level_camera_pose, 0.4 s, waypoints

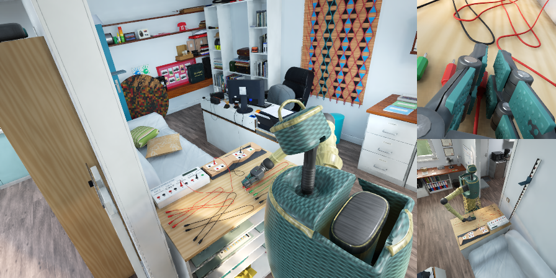R 115 1104 1302, -82 29 -49, -52 0 86, 11. Base. Camera 1954, -6 48 88, 99 13 0
R529776576418529451448500586011 B500500500

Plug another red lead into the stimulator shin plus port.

R508747579439570463447499585000
